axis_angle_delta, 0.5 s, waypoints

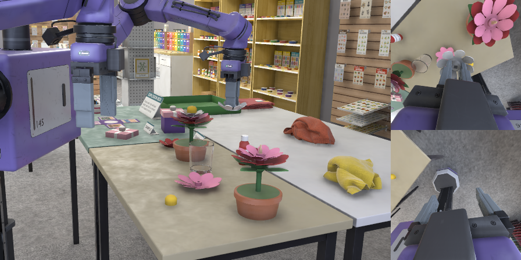R 345 -247 341, 0 0 -100, 0 -100 0, 94. L 537 296 287, 0 0 -100, -19 -98 0, 22. Base. Camera 631 -946 486, -15 96 -22, 99 16 2

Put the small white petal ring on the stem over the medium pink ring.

right position: 0.0 0.0 0.0
left position: 7.8 -9.8 -2.5; rotation: 0.01 0.00 1.00 22.0; gripper: 1.9
base: 0.0 0.0 0.0
